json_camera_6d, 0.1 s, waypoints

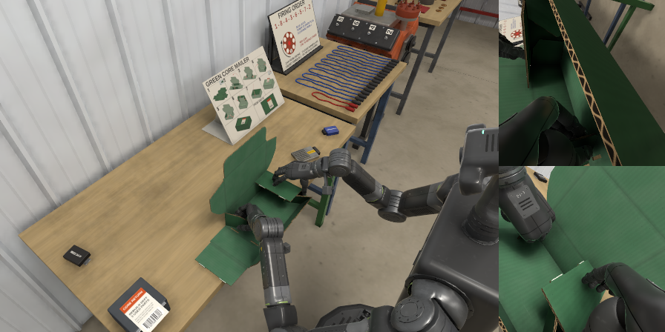R 145 77 1206, -19 56 80, -95 -32 0, 96, tips 16 -9 124, 20 102 125, 4 102 125, -12 102 122, -28 100 105. L -28 206 1171, -66 39 64, -34 60 -72, 0, tips 14 -38 124, 21 -50 125, 3 -49 124, -13 -47 121, -27 -47 109. Base. Camera 1796, 0 -71 -71
{"right": {"position": [0.145, 0.077, 1.206], "rotation": [-0.253, 0.762, -0.596, -0.948, -0.318, -0.005], "gripper": 0.096, "thumb": [0.016, -0.009, 0.124], "index": [0.020, 0.102, 0.125], "middle": [0.004, 0.102, 0.125], "ring": [-0.012, 0.102, 0.122], "little": [-0.028, 0.100, 0.105]}, "left": {"position": [-0.028, 0.206, 1.171], "rotation": [0.666, 0.696, 0.267, -0.341, 0.603, -0.721], "gripper": 0.000, "thumb": [0.014, -0.038, 0.124], "index": [0.021, -0.050, 0.125], "middle": [0.003, -0.049, 0.124], "ring": [-0.013, -0.047, 0.121], "little": [-0.027, -0.047, 0.109]}, "base": [0.000, 0.000, 0.000]}

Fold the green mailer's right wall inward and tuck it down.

{"right": {"position": [0.163, 0.084, 1.218], "rotation": [0.084, 0.708, -0.701, -0.986, -0.044, -0.162], "gripper": 0.087, "thumb": [0.015, -0.008, 0.124], "index": [0.022, 0.101, 0.126], "middle": [0.004, 0.102, 0.125], "ring": [-0.012, 0.103, 0.122], "little": [-0.028, 0.102, 0.103]}, "left": {"position": [-0.027, 0.216, 1.178], "rotation": [0.676, 0.695, 0.244, -0.345, 0.592, -0.728], "gripper": 0.001, "thumb": [0.018, -0.068, 0.110], "index": [0.020, -0.033, 0.117], "middle": [0.004, -0.042, 0.121], "ring": [-0.012, -0.045, 0.120], "little": [-0.027, -0.048, 0.109]}, "base": [0.000, 0.001, 0.000]}
